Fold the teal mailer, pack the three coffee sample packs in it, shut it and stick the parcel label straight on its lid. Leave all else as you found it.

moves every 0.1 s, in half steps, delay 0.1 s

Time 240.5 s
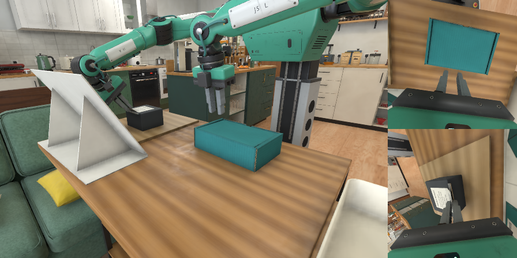C520 R435551447543578545446563443001e465476493 L516540393513598512570500429022e591462347

hold
hold
hold
R497494497492502510500
R496480495483502516500
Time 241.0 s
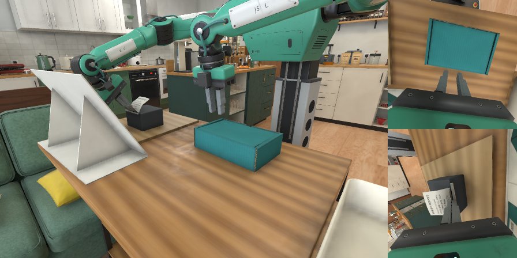C520 R435550447542579545446561443000e464474495 L516540393513598512570500429022e591462347

R501462502481500520500
R511444510482500517500e469436571
R515428513487502510500e479442556
R516424510496504502500
R522434501505522496500
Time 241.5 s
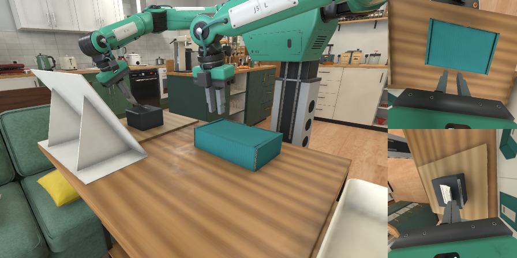C520 R437535449533588534439547436000e457459512 L516540393513598512570500429022e591462347

R531448490508542490500
R544464480508552488500
R555478477507552486500
R562490476507552486500
R563496473504554485500
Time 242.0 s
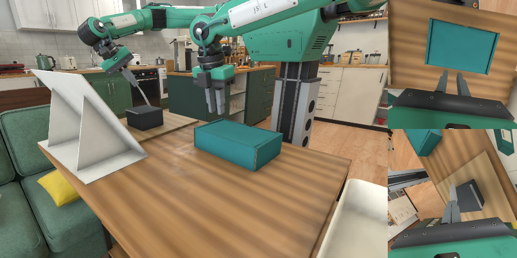C520 R447527445552582522424557468000e457458515 L516540393513598512570500429022e591462347

R562500472502554486500
R562502472501552484500e496514530
R562504472500552485500
R563504473498552486500
R564506473495554485500
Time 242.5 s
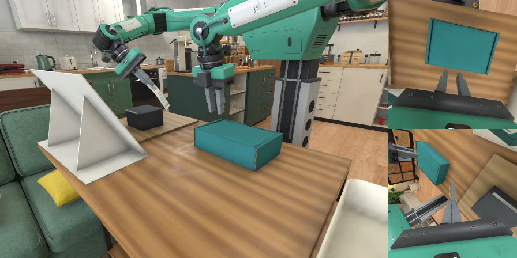C520 R465528436568573491428569511000e455463528 L516540393513598512570500429022e591462347

R562506472493554485500
R561508474493552485500
R563506473491552486500e503514549
R563508475491554489500
R563508475489554490500
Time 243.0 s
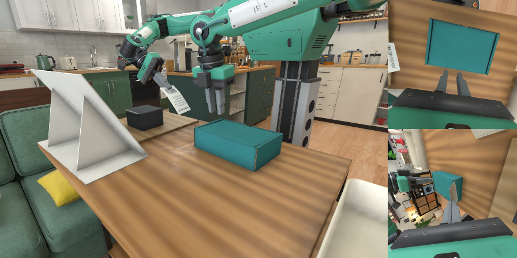C520 R480530430565563457448578536000e455466541 L516540393513598512570500429022e591462347

R563510475487552491500
R564512477487552491500
R562512478488552492500
R564510477486550493500
R566508476484548494500
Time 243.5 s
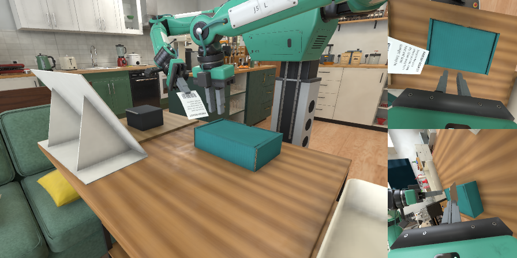C520 R499533423537551422479586546000e455461545 L516540393513598512570500429022e591462347

R559508480484548494500e495440392
R555510481486550498500e501520416
R557518485487552500500e502576427
R558516482486552502500e510616427
R561516481484554503500e524646423
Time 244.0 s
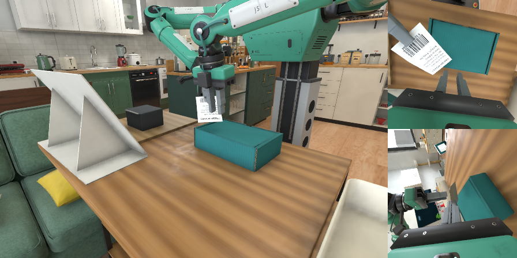C520 R514537418498538408501592538000e456466520 L516540393513598512570500429022e591462347

R561516481484554503500
R563514480485554505500
R561512479485554507500
R557512480484554508500e599626399
R550510484484554509500e608620424
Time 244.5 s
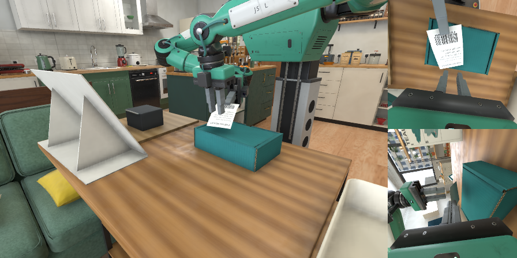C520 R529541413456527414512596524000e469497499 L516540393513598512570500429022e591462347

R545508488486554509500e615624454
R529506496490538507500e584588481
R512502501495516504500e535538495
hold
hold
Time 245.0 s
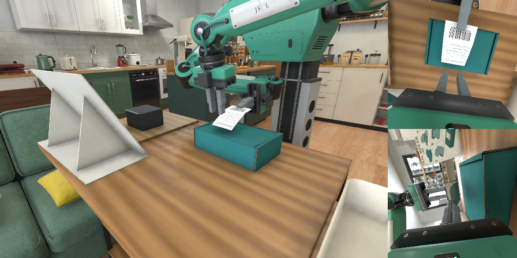C520 R537542411429517431512599512000e492521488 L517540393513598512570500429022e591462347

hold
hold
R500498500
R497498499
hold
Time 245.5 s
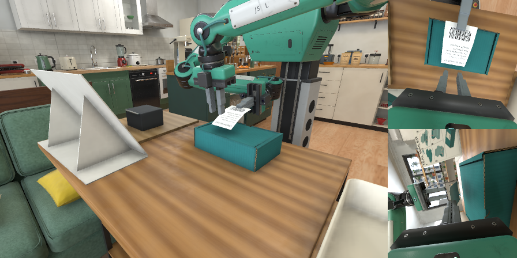C520 R537542411429517431512599512000e492522488 L516540393513598512570500429022e591462347

hold
hold
R504526505e513528527 L514534516
R508550507e525554550 L528566527
R507554510e529556553 L528570527
R506540508e522542543 L517556518
